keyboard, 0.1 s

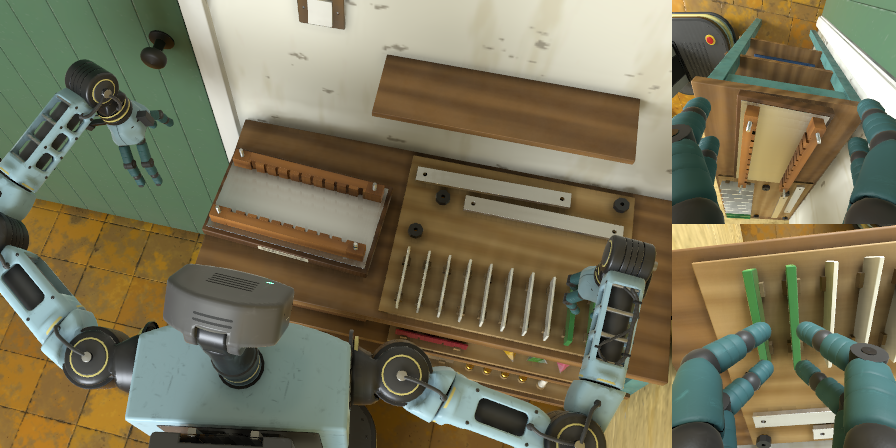R 436 1317 452, -1 100 1, -95 -1 32, 19, tips 19 -18 131, 19 18 131, -19 18 131, -19 -17 131. L -390 1223 742, 24 97 -2, 7 0 100, 112, tips 19 66 131, 19 -66 131, -19 -66 131, -19 66 131. Base. Camera 1409, -3 90 43, 100 3 0

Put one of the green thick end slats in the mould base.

R> d3 f9 s1
